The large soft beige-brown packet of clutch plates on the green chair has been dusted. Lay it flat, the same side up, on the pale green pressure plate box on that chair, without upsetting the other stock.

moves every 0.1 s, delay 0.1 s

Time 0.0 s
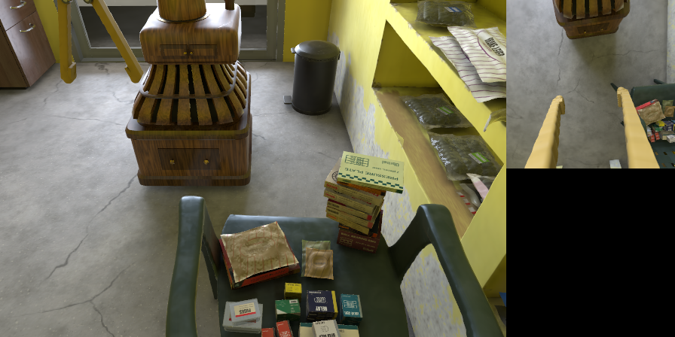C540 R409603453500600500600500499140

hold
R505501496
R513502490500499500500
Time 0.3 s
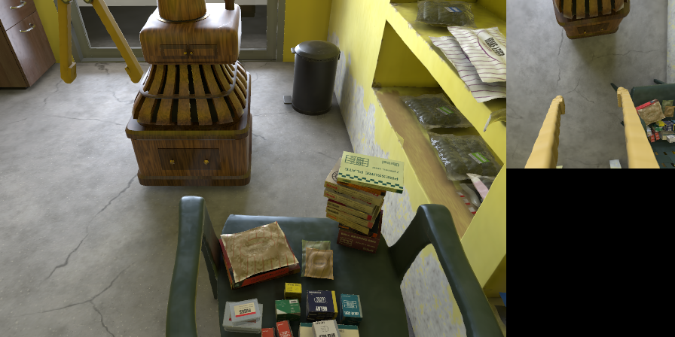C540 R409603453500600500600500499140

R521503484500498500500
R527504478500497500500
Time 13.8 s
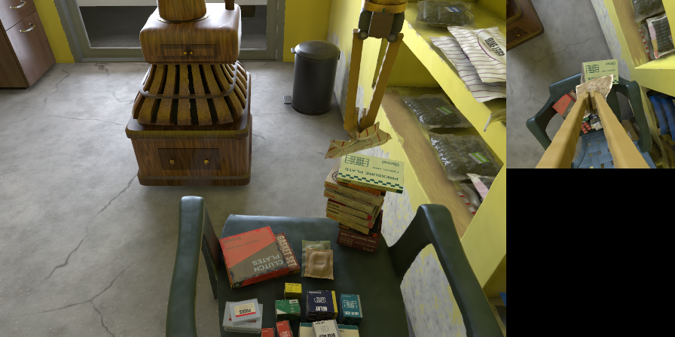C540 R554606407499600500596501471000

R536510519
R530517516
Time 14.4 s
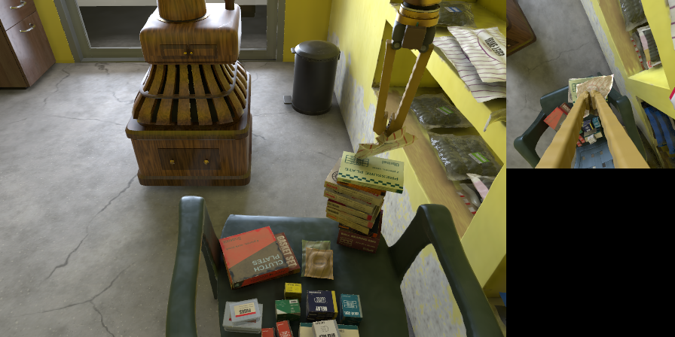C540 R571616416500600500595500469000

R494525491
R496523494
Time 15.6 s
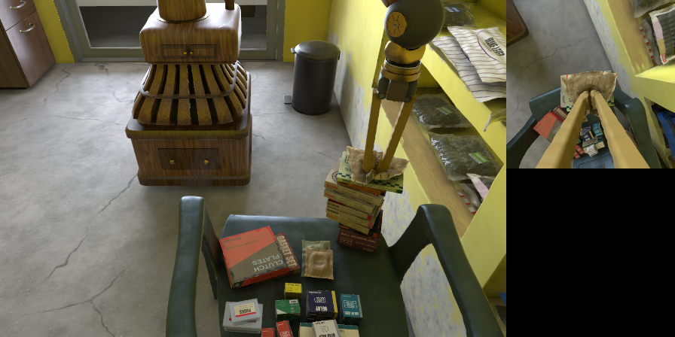C540 R569637411500600500595500469000

R499502501500500500526
R499501501
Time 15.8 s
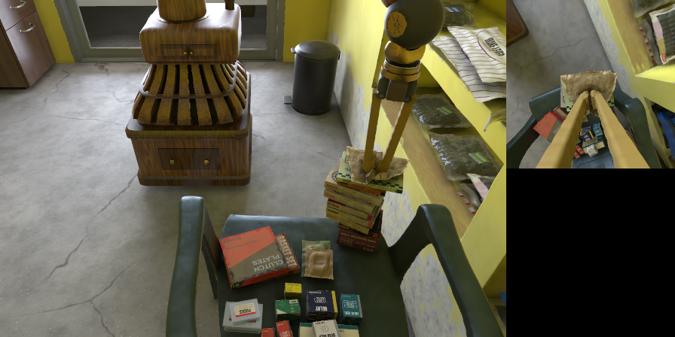C540 R569637411500600500595500469000

hold
R500500500
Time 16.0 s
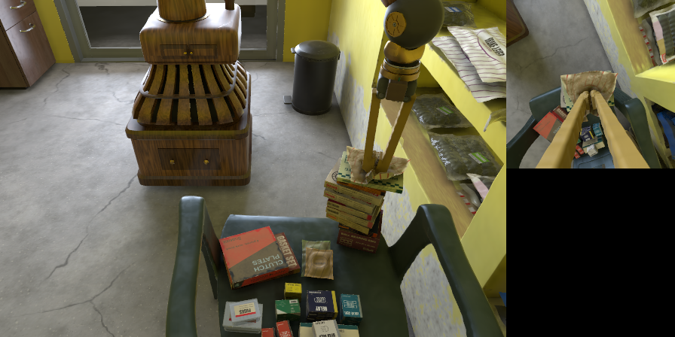C540 R568637412500600500595500469000

R500495500
R500489499
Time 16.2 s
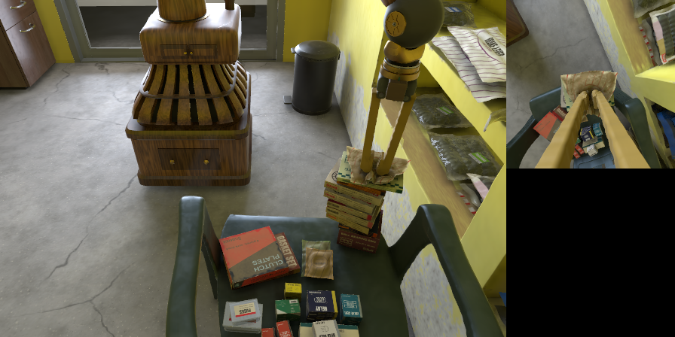C540 R568637411500600500595500469013

R499487497
R498489496
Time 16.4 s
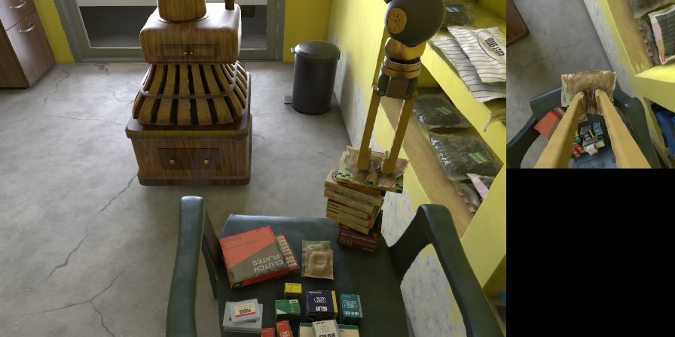C540 R568635411500600500595500469032

R498500495
R499511495
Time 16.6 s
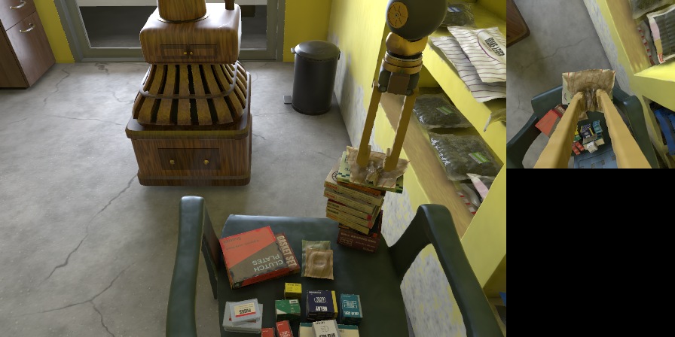C540 R568633410500600500595500469032

R499515497
R500510499500500500540
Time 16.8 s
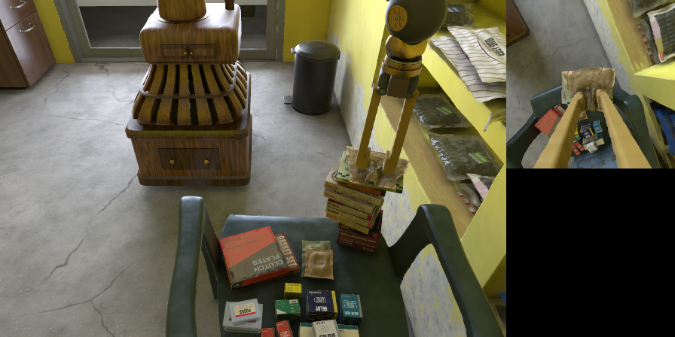C540 R568635409500600500595500469032

R500506500500500500540
R500503500500500500540
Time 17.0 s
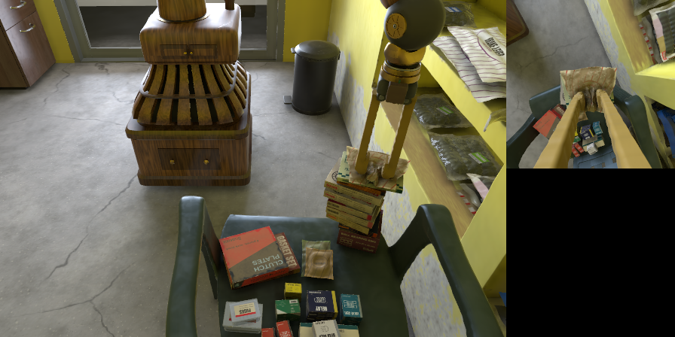C540 R568638409500600500595500469032

R500502501500500500540
R500501501500500500540
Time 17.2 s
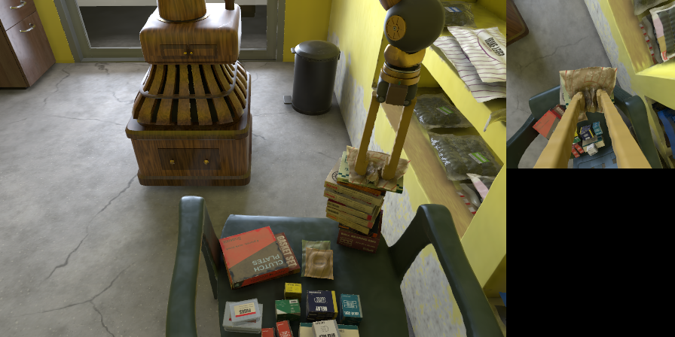C540 R568638409500600500595500469036

R500501500500500500537
R499502500
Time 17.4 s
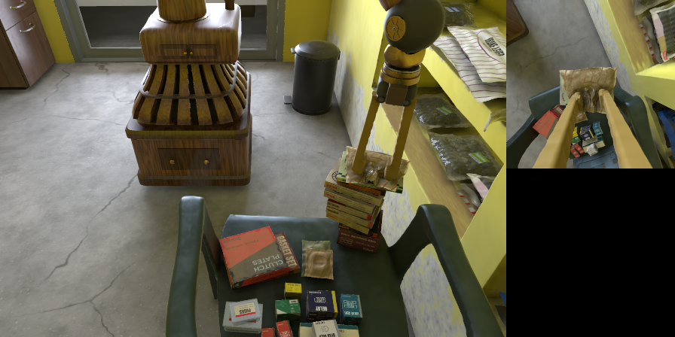C540 R568638409500600500595500469050

hold
hold
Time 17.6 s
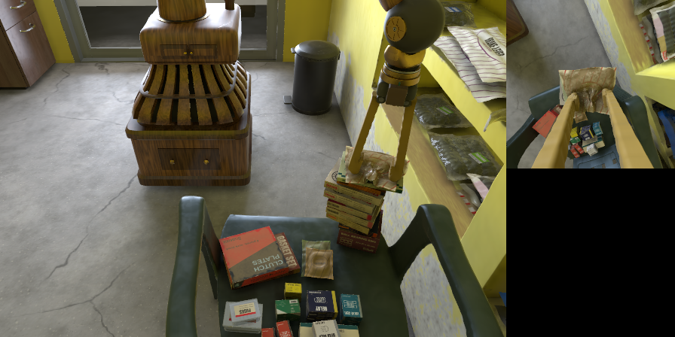C540 R568638409500600500595500469068

hold
hold
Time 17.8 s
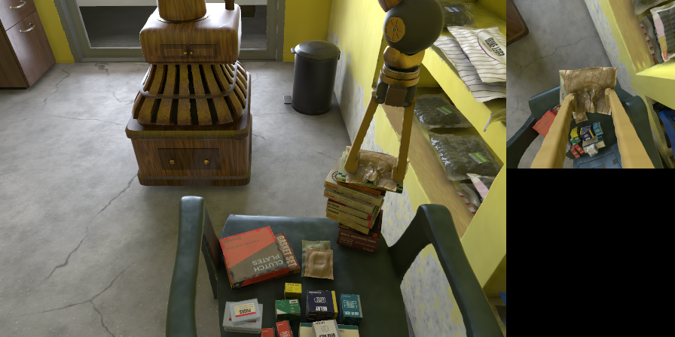C540 R568639409500600500595500469078

hold
R500492500
R501484500500500500540
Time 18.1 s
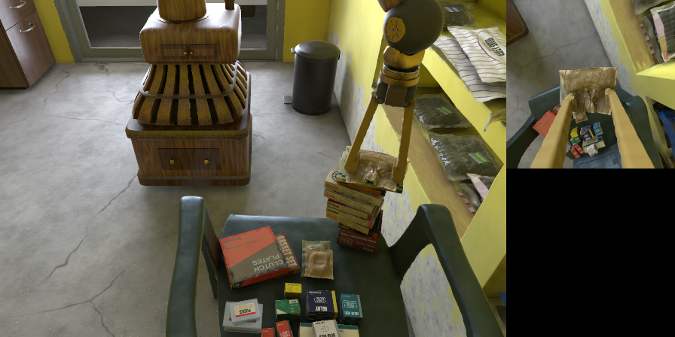C540 R567639409500600500595500469078

R501476501500500500540
R500471502500500500540
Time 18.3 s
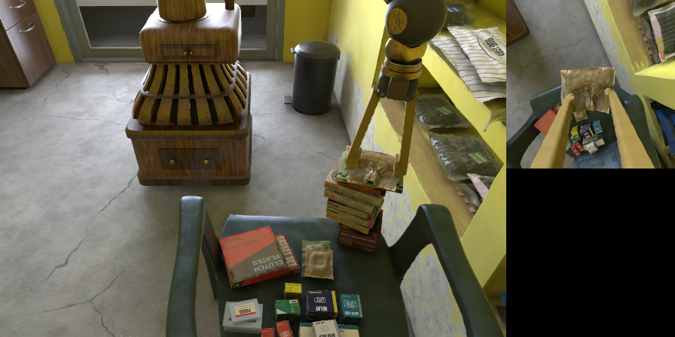C540 R568634409500600500595500469079

R502463505500500500540
R503460509500500500540
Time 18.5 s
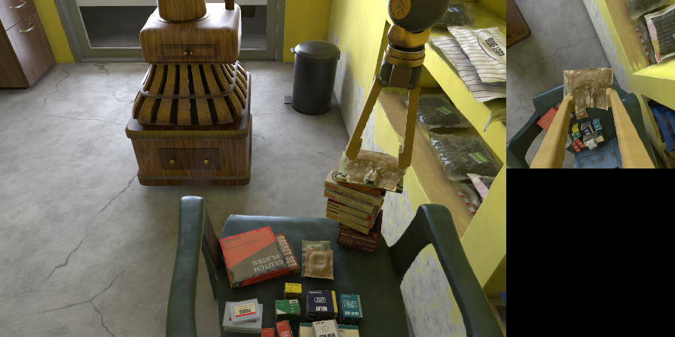C540 R568627410500600500595500469089

R504462511500500501540
R504467512500500501538
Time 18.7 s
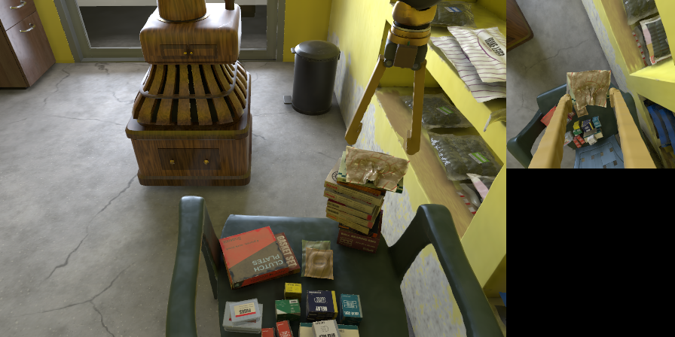C540 R569619412501600499595499469106

R503475512
R502482509
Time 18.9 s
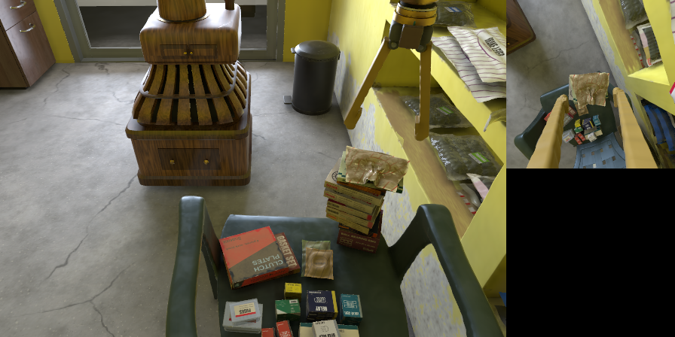C540 R570612415500600499595500469124

R501490504
R501496501
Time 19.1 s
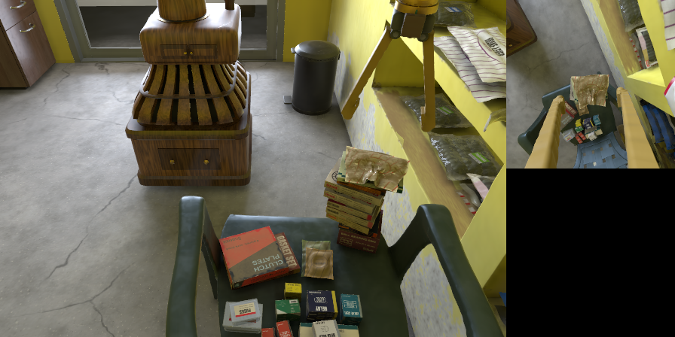C540 R570609416500600499595500469140

hold
hold
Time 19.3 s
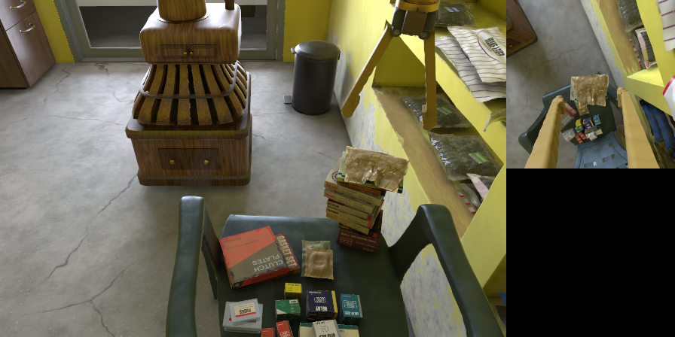C540 R570609416500600500595500469140

hold
hold
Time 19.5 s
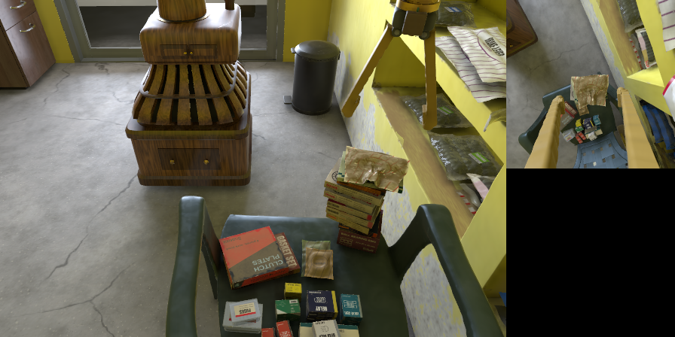C540 R570609416500600500595500469140

hold
hold
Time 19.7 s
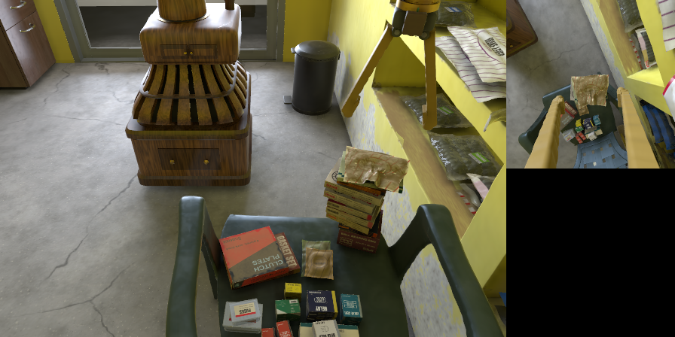C540 R570609416500600500595500469140

hold
hold
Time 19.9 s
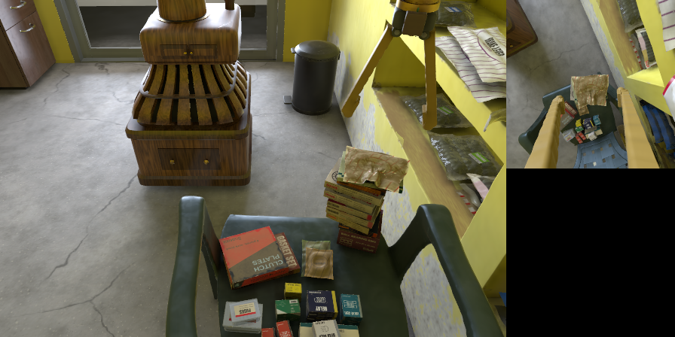C540 R570609416500600500595500469140

hold
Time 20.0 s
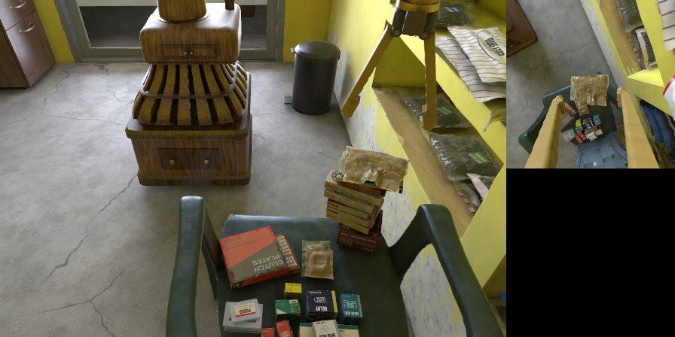C540 R570609416500600500595500469140

hold
hold
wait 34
done
